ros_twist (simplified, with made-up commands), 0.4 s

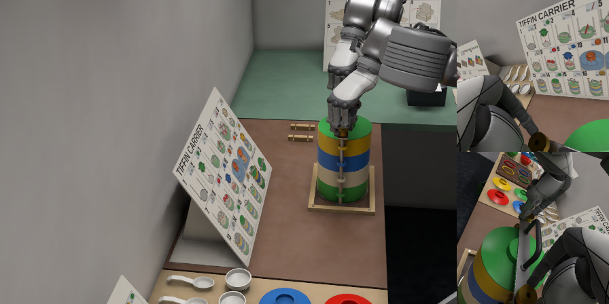R 557 -77 243, 0 0 -100, 37 93 0, 13, tips 15 29 134, 17 68 136, 7 47 80, -10 43 71. L 561 89 243, 0 0 -100, -68 -73 0, 12, tips 15 -30 134, 16 -69 135, 7 -47 79, -11 -43 70. Base. Camera 539 1319 950, 21 -82 -53, -98 -20 -7

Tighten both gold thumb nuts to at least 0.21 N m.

right_twist: {linear: {x: -0.001, y: -0.001, z: -0.004}, angular: {x: 0.00, y: 0.01, z: -0.64}}
right_gripper: {position: 0.000}
right_thumb: {thumb_x: 0.006, thumb_y: 0.046, thumb_z: -0.016}
right_index: {index_x: 0.010, index_y: -0.048, index_z: -0.017}
right_middle: {middle_x: 0.000, middle_y: 0.000, middle_z: -0.010}
right_ring: {ring_x: 0.000, ring_y: 0.002, ring_z: -0.012}
left_twist: {linear: {x: -0.001, y: -0.002, z: -0.002}, angular: {x: 0.01, y: 0.00, z: -0.66}}
left_gripper: {position: 0.000}
left_thumb: {thumb_x: -0.001, thumb_y: 0.019, thumb_z: 0.006}
left_index: {index_x: -0.002, index_y: -0.016, index_z: 0.005}
left_middle: {middle_x: 0.000, middle_y: 0.000, middle_z: -0.005}
left_ring: {ring_x: 0.000, ring_y: 0.000, ring_z: -0.006}
cmd_vel: {linear: {x: 0.000, y: 0.000}, angular: {z: 0.000}}
